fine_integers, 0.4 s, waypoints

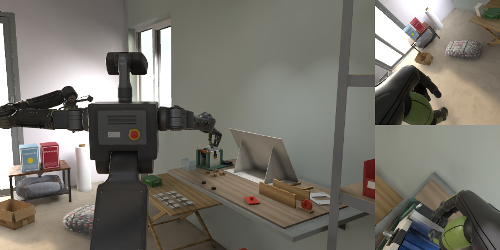R 679 -466 142, 0 2 -100, 61 -79 -2, 7, tips 15 36 124, 24 58 126, 6 58 126, -10 43 56, -22 41 51. L 330 329 309, 0 1 -100, -94 -34 -1, 9, tips 15 -29 124, 15 -64 125, 7 -44 74, -10 -40 66, -22 -39 60. Base. Camera -1374 -224 571, 99 -3 -14, -3 -100 0
67878,-46646,14179,-29526,-10117,-170,728,1520,3572,12395,2388,5801,12555,617,5798,12589,-990,4319,5605,-2181,4149,5065,33029,32861,30876,-25622,18071,0,950,1514,-2949,12418,1541,-6406,12539,665,-4391,7426,-1019,-3996,6562,-2168,-3890,5950,0,0,0

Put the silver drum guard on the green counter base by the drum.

67740,-46633,13656,-29668,-10559,-716,0,1527,4772,11995,2222,5101,12261,623,5048,12289,-1013,4261,5584,-2126,4111,5095,33006,32848,30881,-25620,18074,3,924,1503,-2970,12414,1535,-6379,12533,661,-4395,7440,-1024,-3990,6567,-2175,-3967,5869,-7,-13,-1
